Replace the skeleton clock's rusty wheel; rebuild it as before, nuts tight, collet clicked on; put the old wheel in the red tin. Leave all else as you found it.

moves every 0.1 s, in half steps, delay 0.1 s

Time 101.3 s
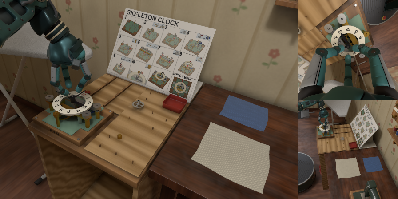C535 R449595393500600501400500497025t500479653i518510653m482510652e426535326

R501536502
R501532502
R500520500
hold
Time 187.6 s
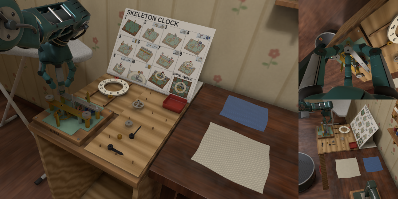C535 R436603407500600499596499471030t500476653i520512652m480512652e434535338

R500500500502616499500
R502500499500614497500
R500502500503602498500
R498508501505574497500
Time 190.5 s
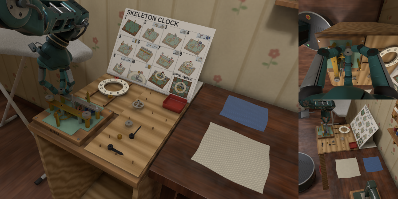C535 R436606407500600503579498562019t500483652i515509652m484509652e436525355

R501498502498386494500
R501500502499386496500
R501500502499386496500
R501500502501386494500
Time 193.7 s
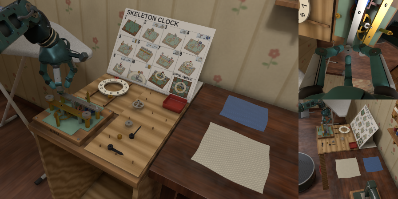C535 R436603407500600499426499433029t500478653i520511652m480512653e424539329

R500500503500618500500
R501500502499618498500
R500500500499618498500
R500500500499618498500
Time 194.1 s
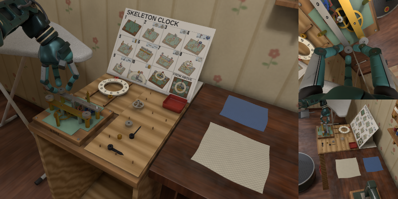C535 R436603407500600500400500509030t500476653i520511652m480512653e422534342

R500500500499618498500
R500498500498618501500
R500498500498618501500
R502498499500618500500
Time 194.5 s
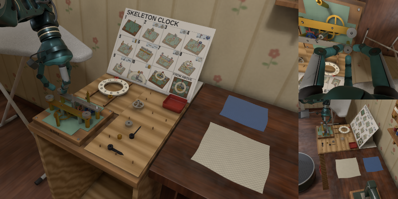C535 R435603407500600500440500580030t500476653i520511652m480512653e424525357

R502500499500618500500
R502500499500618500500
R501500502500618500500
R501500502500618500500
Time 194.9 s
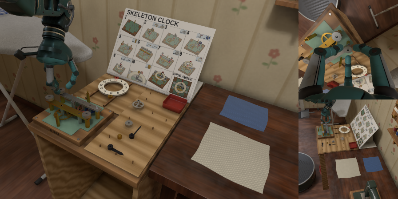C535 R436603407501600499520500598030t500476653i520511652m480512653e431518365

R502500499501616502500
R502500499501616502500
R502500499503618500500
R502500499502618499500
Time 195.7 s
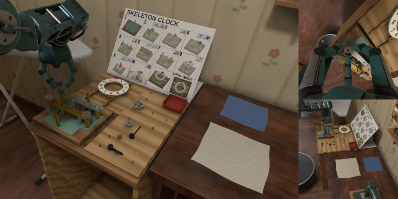C535 R436603407501600498596499471030t500476653i520511652m480512653e435533342

R499500498502616499500
R500500497502614499500
R500502500503602498500
R500508500505574497500
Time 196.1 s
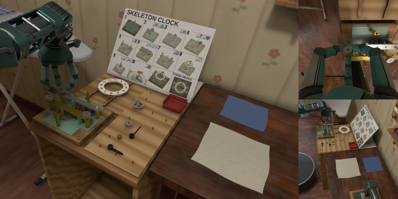C535 R436603407499600498544499410030t500476653i520511652m480512653e430538329

R500514500506548498500
R500514500506530498500
R500510500504520499500
R500506500
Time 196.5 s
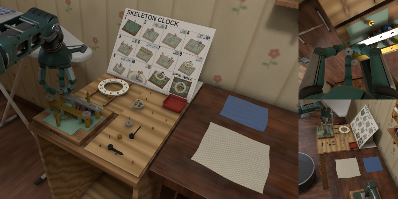C535 R436606407500600502513502401030t500476653i520511652m480512653e427540324

hold
hold
Rt500502500i499500501m502499500
R499500498500498500500t500506500i496498501m505497500
Ri496498500
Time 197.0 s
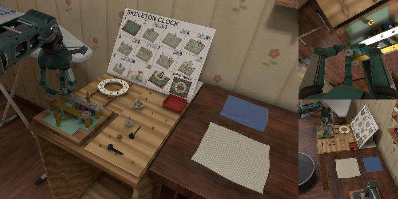C535 R436606407500600503510503401029t500477653i520511653m480511653e427540323

R502500499500496500500t500506500i495497500m505497500
R502500499499490498500i495497500
R502500499499478498500t500503498i496498498m504498498
R500502500499448498500t500507496i492495495m510494494
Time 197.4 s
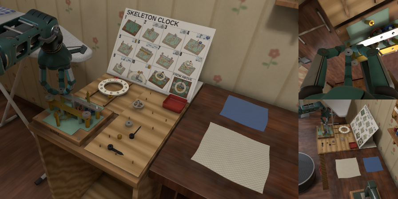C535 R436606407501600502519502402021t500482653i516509654m484510654e427540324

R502502499499418498500t500511494i488493492m514492492
R503500501499398498500t500509496i490494494m511494494
R503498501501390497500t500510496i488493494m512493494
R503498501501388497500i487493493m513492493
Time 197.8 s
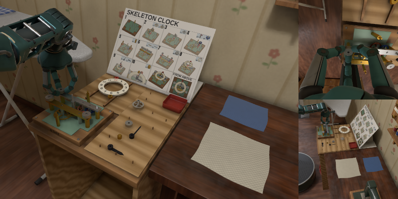C535 R435606407501600502575501433019t500482652i516509652m485509652e431538331

R503498501499388498500t500511495
R504498502499386498500i486492493
R502498503499386498500
R502498503498386497500
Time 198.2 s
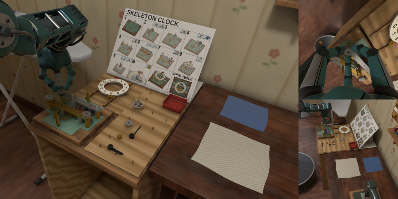C535 R436606407501600503600499507018t500483652i515509652m485509652e435532344

R502498503498388497500
R502498503498388497500
R502498503498388497500
R501498504499386496500
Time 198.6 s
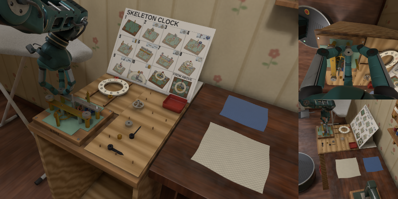C535 R436606407500600503565498576018t500483652i516509652m485509652e435523358

R500498503499386496500
R500498503499386496500
R500498503499386496500
R500498503501386494500
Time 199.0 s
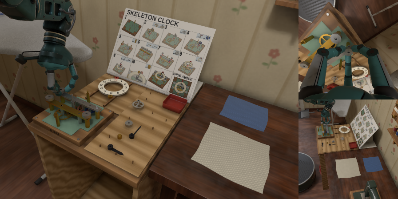C535 R436606407499600503501497600018t500483652i516509652m485509652e431520363

R500498503501386494500
R500500503501386494500
R500500503501386494500
R498498501501386494500
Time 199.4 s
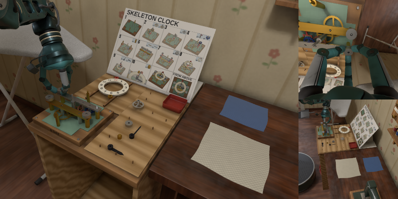C535 R436606407499600502422498563018t500483652i516509652m485509652e424527354

R498500501501386494500
R498500501501386494500
R498498501502386496500
R500500500502386496500
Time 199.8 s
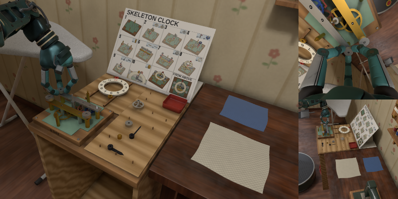C535 R436606407500600501400500498018t500483652i516509652m485509652e422533343

R500500500502388496500
R500500500502388496500
R500500500502390499500
R500496500502412499500
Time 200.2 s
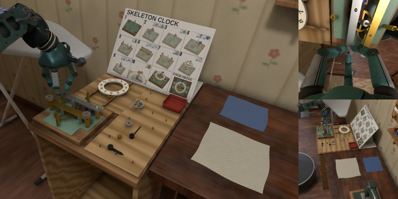C535 R436606407501600501431501427018t500483652i516509652m485509652e424538329

R500494500503438498500
R500492500503462498500
R500492500503476501500
R501492502501488502500t500508497i489493494m511494495
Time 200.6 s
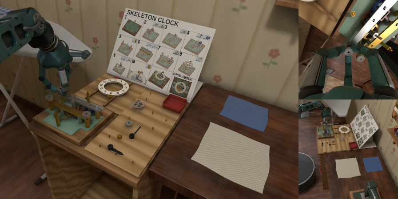C535 R436605407501600502466503406018t500483652i516509652m485509652e425540324

Rt500507497i490494495m510494495
hold
hold
R500488500t500507497i490494495m509495495
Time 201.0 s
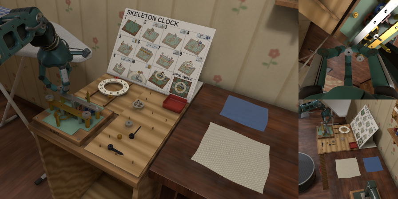C535 R436604407500600503469502405019t500483652i516509652m485509652e426540323

R499478498t500506498i491495496m508495496
R499482498
Ri492495496
Rm507496497
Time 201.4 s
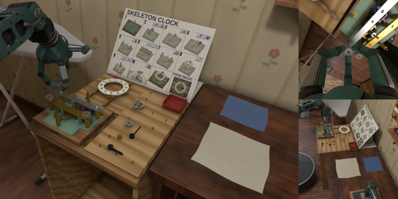C535 R436601407500600503469503405019t500482653i516509653m485509652e426540323

Ri492495496
Rt500505498
Ri492495496
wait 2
R510492493500502500500
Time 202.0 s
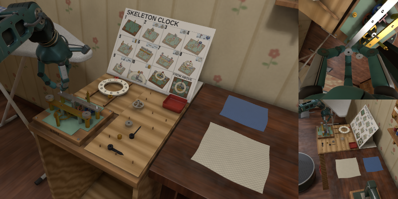C535 R436602407500600503469503405019t500482653i516509653m485509653e426540323

R523484484500506500500
R538474471500510500500
R552466459500516500500i493495496m507496497
R567472446498524501500
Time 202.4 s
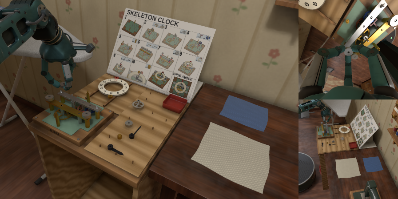C535 R443597402500600503462503407019t500482653i516509653m485509653e426541318

R579484438498530501500i492495496
R585500436497534500500t500506497i491495496m508495496
R586512435497536500500t500507497i490494495m509494495
R585522436499538498500m510494495
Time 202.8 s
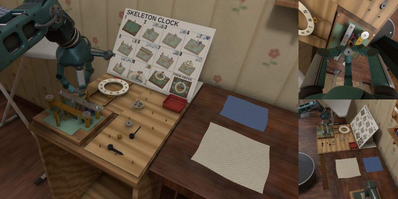C535 R460596389500600502442501419019t500483652i516509652m485509652e426541312

R582528436499540498500t500507497
R582534436499540498500
R580540437497540500500
R580544440497538500500
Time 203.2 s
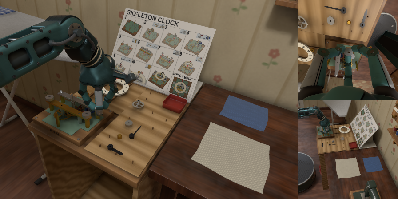C535 R476602375500600501421500438019t500483652i516509652m485509652e426541309

R581546441499536498500
R578546441499532498500
R572544445499526498500
R551546462499520498500
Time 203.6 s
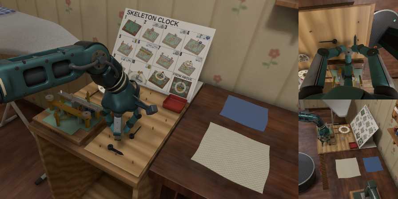C535 R492612363500600500409500458019t500483652i516509652m485509652e429541311

R528548478499514498500
R511540492499508498500
R503526498
R501512502t500506497i491494495m508496496
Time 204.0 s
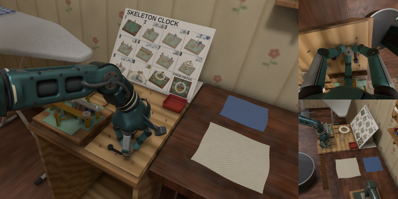C535 R496620360500600500407500464019t500483652i516509652m485509652e432541313

Rt500505498i493495496m506496497
R500500500
hold
Rt500504499i494496498m505497498
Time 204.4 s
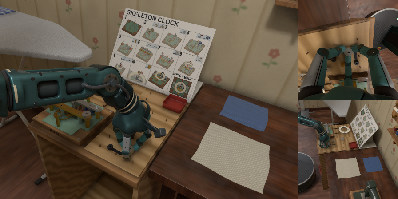C535 R496621360500600500407500464019t500482652i516509652m485509652e432541313

Rt500501499i498499499m502499499
Rt500499500i501500500m499500500
Ri501501500m499501500
Rt500498500i502501500m498501500
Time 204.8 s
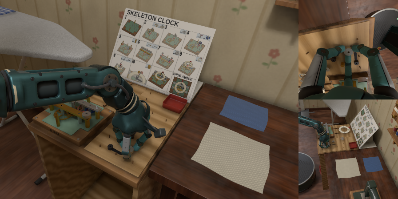C535 R496621360500600500407500464022t500481653i517510653m483510653e432541313

Rt500498500i502501500m498501500
Rt500494500i504503500m495503500
hold
hold
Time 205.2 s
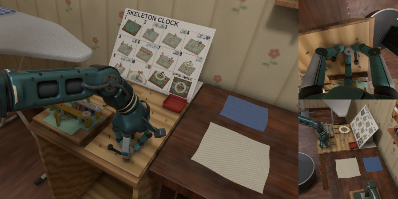C535 R496621360500600500407500464031t500476653i521512653m480512653e432541313

hold
R500498500
R501486502
R498472504
R488456511500494500500
